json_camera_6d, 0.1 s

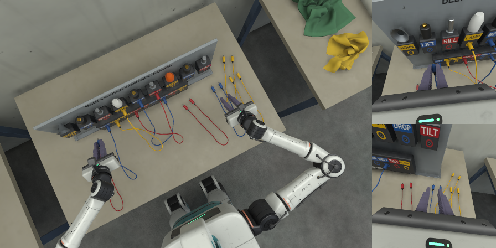R 186 -118 1152, -32 -54 78, 89 -45 6, 25. L -366 86 1047, -32 -54 78, 89 -45 5, 12. Base. Camera 1284, 0 -12 -99
{"right": {"position": [0.186, -0.118, 1.152], "rotation": [-0.322, -0.708, -0.629, 0.889, -0.454, 0.056], "gripper": 0.025}, "left": {"position": [-0.366, 0.086, 1.047], "rotation": [-0.320, -0.711, -0.626, 0.893, -0.446, 0.051], "gripper": 0.012}, "base": [0.000, 0.000, 0.000]}

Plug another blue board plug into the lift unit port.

{"right": {"position": [0.186, -0.118, 1.152], "rotation": [-0.322, -0.708, -0.628, 0.890, -0.453, 0.056], "gripper": 0.025}, "left": {"position": [-0.388, 0.064, 1.050], "rotation": [-0.317, -0.709, -0.630, 0.893, -0.448, 0.054], "gripper": 0.007}, "base": [0.000, 0.000, 0.000]}
